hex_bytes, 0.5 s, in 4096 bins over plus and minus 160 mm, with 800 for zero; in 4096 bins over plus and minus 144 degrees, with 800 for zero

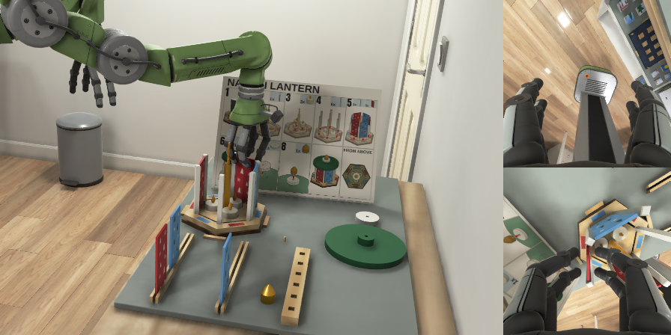R 23 511 1328, 0 100 0, -62 0 -78, 22, tips 18 -19 146, 18 19 146, -18 19 146, -18 -18 147. L -385 436 1523, 0 100 0, 66 0 -75, 126, tips 18 74 147, 18 -74 147, -18 -74 147, -18 74 147. Base. Camera 657, 3 37 93, 100 -7 0

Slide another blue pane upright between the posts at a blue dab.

8178446827FF800823D12800800800800800800800800800800800800800800800800800800000800800800800800800800800800800800800800800800
